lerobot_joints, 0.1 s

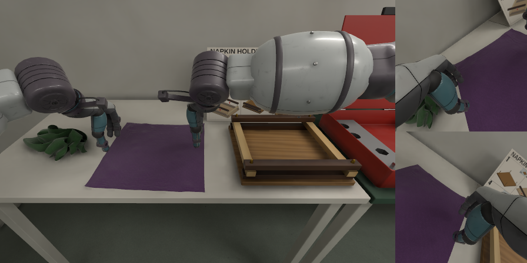R joints 137 34 -100 112 61 -75 82, 755 5 73, -2 2 -100, 100 4 -2, 52, tips 21 22 154, 30 94 155, 6 94 154. L joints 121 65 -82 119 59 -72 57, 742 277 68, 0 0 -100, -100 0 0, 52, tips 21 -21 153, 30 -94 154, 6 -94 155. Torso joints 268. Base. Head 0 35. Camera 268 0 433, 81 0 -58, 0 -100 0
{"right_j1.pos": 137.2, "right_j2.pos": 33.6, "right_j3.pos": -99.7, "right_j4.pos": 112.1, "right_j5.pos": 60.8, "right_j6.pos": -74.6, "right_j7.pos": 82.4, "right_grip.pos": 44, "right_thumb_x.pos": 21.3, "right_thumb_y.pos": 22.0, "right_thumb_z.pos": 153.7, "right_index_x.pos": 29.8, "right_index_y.pos": 94.2, "right_index_z.pos": 154.7, "right_middle_x.pos": 5.6, "right_middle_y.pos": 94.5, "right_middle_z.pos": 154.3, "left_j1.pos": 121.3, "left_j2.pos": 65.1, "left_j3.pos": -81.7, "left_j4.pos": 118.6, "left_j5.pos": 59.1, "left_j6.pos": -72.2, "left_j7.pos": 57.0, "left_grip.pos": 44, "left_thumb_x.pos": 21.2, "left_thumb_y.pos": -21.3, "left_thumb_z.pos": 153.0, "left_index_x.pos": 29.7, "left_index_y.pos": -94.2, "left_index_z.pos": 154.5, "left_middle_x.pos": 5.8, "left_middle_y.pos": -93.9, "left_middle_z.pos": 154.8, "t1.pos": 267.8, "forward.pos": 0.0, "left.pos": 0.0, "turn_left.pos": 0.0, "pan.pos": 0.0, "tilt.pos": 35.5}

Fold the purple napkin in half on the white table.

{"right_j1.pos": 137.4, "right_j2.pos": 32.9, "right_j3.pos": -100.0, "right_j4.pos": 114.0, "right_j5.pos": 59.1, "right_j6.pos": -78.1, "right_j7.pos": 87.0, "right_grip.pos": 44, "right_thumb_x.pos": 21.3, "right_thumb_y.pos": 22.1, "right_thumb_z.pos": 153.7, "right_index_x.pos": 30.0, "right_index_y.pos": 94.6, "right_index_z.pos": 154.8, "right_middle_x.pos": 5.6, "right_middle_y.pos": 94.4, "right_middle_z.pos": 154.4, "left_j1.pos": 121.3, "left_j2.pos": 64.8, "left_j3.pos": -81.7, "left_j4.pos": 118.3, "left_j5.pos": 59.5, "left_j6.pos": -72.5, "left_j7.pos": 56.7, "left_grip.pos": 44, "left_thumb_x.pos": 21.2, "left_thumb_y.pos": -21.1, "left_thumb_z.pos": 153.2, "left_index_x.pos": 29.7, "left_index_y.pos": -94.2, "left_index_z.pos": 154.5, "left_middle_x.pos": 5.7, "left_middle_y.pos": -93.8, "left_middle_z.pos": 154.8, "t1.pos": 267.8, "forward.pos": 0.1, "left.pos": 0.0, "turn_left.pos": 0.0, "pan.pos": 0.0, "tilt.pos": 35.5}
